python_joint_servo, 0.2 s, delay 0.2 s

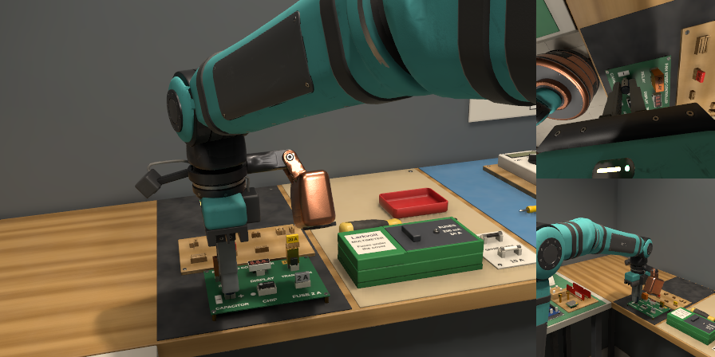R joints 3 5 102 0 73 107, 695 -39 41, -1 0 -100, 94 -34 -1, 14. Camera 126 219 391, 82 -47 -33, -51 -86 -6
arm.servo_j([0.061, 0.086, 1.786, -0.002, 1.272, 1.863])
arm.gripper.move(0.014)

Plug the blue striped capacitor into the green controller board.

arm.servo_j([0.063, 0.085, 1.784, 0.006, 1.272, 1.858])
arm.gripper.move(0.026)
